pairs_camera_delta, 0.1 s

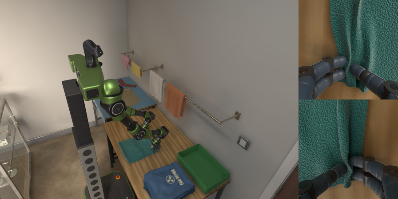R 59 484 1722, -6 80 60, 88 -24 41, 4, tips 0 -10 142, 12 11 144, -12 11 144. L -39 380 1879, 2 88 47, -88 25 -41, 5, tips 0 11 142, 12 -11 145, -12 -11 144. Base. Camera 1349, 3 -84 -54

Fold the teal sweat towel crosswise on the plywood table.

R: position x=-4 y=+3 z=-1 rotation rx=-0.1 ry=-0.2 rz=+0.2 grip=-4 thumb thumb_x=+0 thumb_y=+24 thumb_z=-15 index index_x=+0 index_y=-21 index_z=-10 middle middle_x=+0 middle_y=-21 middle_z=-10 | L: position x=-4 y=+3 z=-1 rotation rx=-0.2 ry=-0.1 rz=+0.2 grip=-5 thumb thumb_x=+0 thumb_y=-25 thumb_z=-16 index index_x=+0 index_y=+22 index_z=-10 middle middle_x=+0 middle_y=+21 middle_z=-10 | base forward=+0 left=+0 turn_left=+0.0
